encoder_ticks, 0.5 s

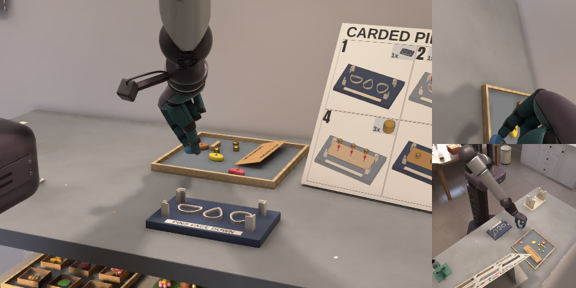R joints 55 55 44 109 29 0 -119, 557 -90 78, 27 -23 -94, 65 76 0, 8, tips 15 31 124, 15 63 125, 7 45 63, -10 41 57, -22 41 51. Torso joints 781. Base. Camera -420 -531 426, 88 36 -31, 37 -93 0
2670,2670,2544,3288,2377,2053,695,8,15,31,124,15,63,125,7,45,63,-10,41,57,-22,41,51,781,0,0,2048

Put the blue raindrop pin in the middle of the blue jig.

2939,2680,2558,3348,2251,2266,494,0,15,42,122,17,52,122,7,46,63,-10,42,56,-21,42,51,782,0,0,2048
